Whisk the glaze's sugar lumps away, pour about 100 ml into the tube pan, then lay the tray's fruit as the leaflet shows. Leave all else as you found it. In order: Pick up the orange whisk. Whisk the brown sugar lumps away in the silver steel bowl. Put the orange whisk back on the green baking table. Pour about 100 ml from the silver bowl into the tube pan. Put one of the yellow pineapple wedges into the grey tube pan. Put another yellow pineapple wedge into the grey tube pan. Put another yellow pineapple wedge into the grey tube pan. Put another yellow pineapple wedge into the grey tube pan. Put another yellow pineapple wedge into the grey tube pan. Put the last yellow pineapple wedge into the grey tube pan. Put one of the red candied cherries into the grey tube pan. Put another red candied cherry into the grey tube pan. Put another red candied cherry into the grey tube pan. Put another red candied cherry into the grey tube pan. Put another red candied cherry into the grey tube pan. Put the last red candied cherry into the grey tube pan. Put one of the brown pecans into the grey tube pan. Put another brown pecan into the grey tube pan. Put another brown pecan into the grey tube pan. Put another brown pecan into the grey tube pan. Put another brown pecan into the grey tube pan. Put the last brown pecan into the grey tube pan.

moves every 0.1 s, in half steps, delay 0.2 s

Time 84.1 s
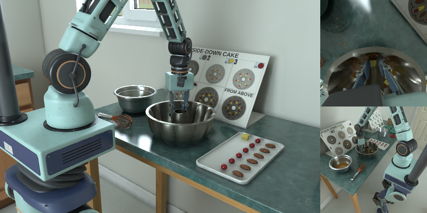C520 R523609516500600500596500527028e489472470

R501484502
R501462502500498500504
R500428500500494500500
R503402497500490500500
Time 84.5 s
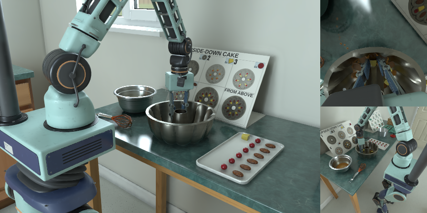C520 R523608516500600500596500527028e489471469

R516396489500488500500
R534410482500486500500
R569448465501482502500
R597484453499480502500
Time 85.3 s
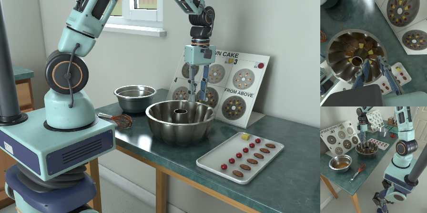C520 R543583507500600500589500546032e487466457

R613514444499480498500
R611518445499480498500
R592540457499482498500
R568562468499484498500
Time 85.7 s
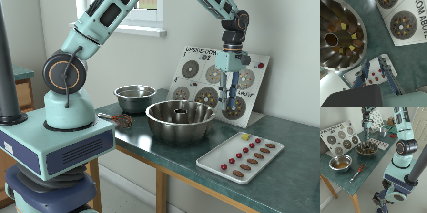C520 R568585494499600500581501559032e502475453

R537560483501488498500
R515546494501492498500
R502522501
R499508502
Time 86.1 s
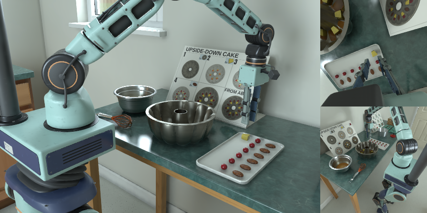C520 R583596487499600500573501568032e513487451

R499500502499500498500
hold
R501502502
R499510504
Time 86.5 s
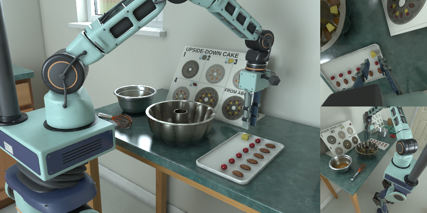C520 R583599487500600500572500569032e514488451

R500522506500498500500
R498536509
R500546506500498500500
R499542504
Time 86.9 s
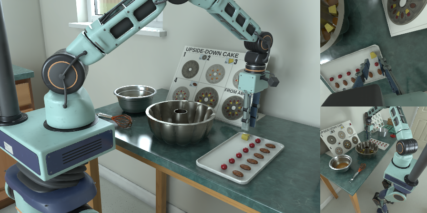C520 R583601488500600500572500570032e515489452

R500528500
R500514500
hold
hold
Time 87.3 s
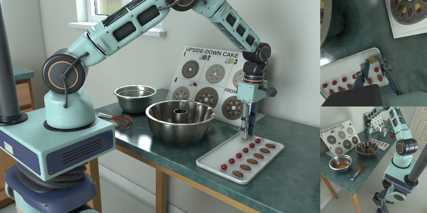C520 R583610489500600500571500570032e517493453

R500502500500500500489
hold
hold
hold
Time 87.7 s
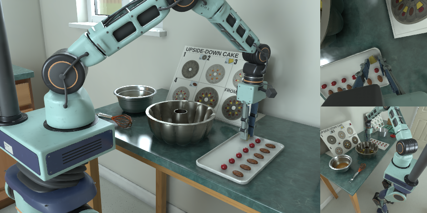C520 R583610489500600500571500570032e518493453

hold
hold
R502486499500510500500
R500466500500522500500
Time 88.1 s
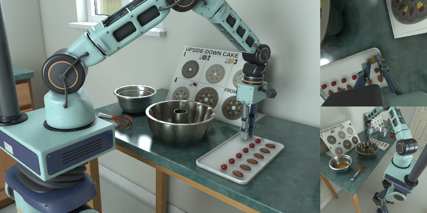C520 R583610489500600500571500570023e518493453

R500436500499542498500
R497412503499562498500
R481402508500580500500
R464404511500594500500
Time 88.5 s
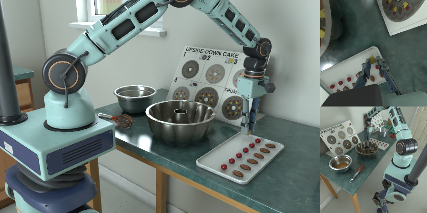C520 R583603489501600500582499557023e515489454

R436428517500600500500
R415454523500604500500
R397478526500604500500
R388492529501602502500
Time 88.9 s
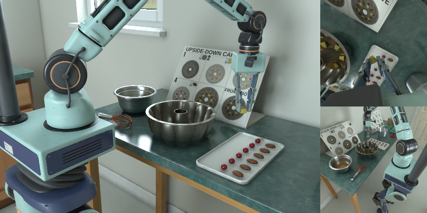C520 R576584491501600500600499495023e502477457

R384496530501602502500
R386496529500602500500
R383496528500602500500
R381496528501604502500
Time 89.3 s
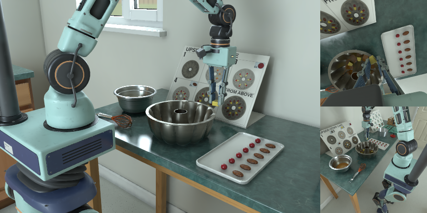C520 R552581497501600500568499427023e485466461

R386496529501602502500
R386498529501602502500
R401506525500592500500
R418516520501582502500
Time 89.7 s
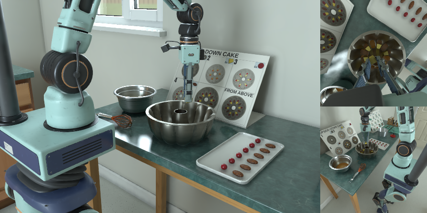C520 R527580503501600499498499400023e468459461

R452526514501556502500
R483528505501532502500
R496520501501516502500
hold
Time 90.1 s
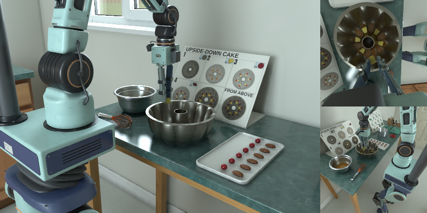C520 R509583507501600499444500417023e460457460

hold
hold
R502514499
R503532497
